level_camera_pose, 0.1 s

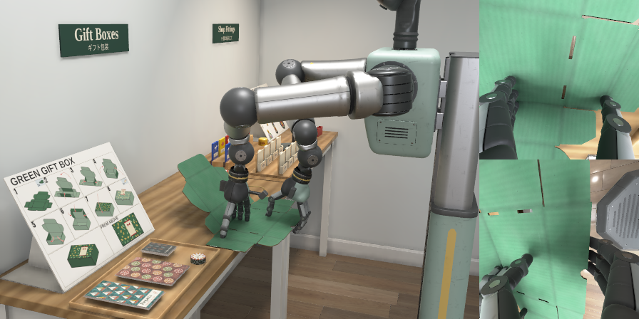R 153 617 1613, -29 95 13, 88 32 -36, 85, tips 0 -53 145, 23 50 146, 0 50 146, -23 50 147. L -12 610 1549, -10 99 6, -34 2 -94, 126, tips 0 77 144, 23 -75 146, 0 -74 147, -23 -75 146. Base. Camera 1408, 0 25 97, 100 -2 0
R538654653471595513588532464085t500500500i500500500m500500500r500500500 L497653637490599506466502406126t500500500i500500500m500500500r500500500 B500500500

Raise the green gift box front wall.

R536652654471595513588532464084t500501500m500499500r500499500 L497655637490599506466502406118t500494502i500501500r500502501
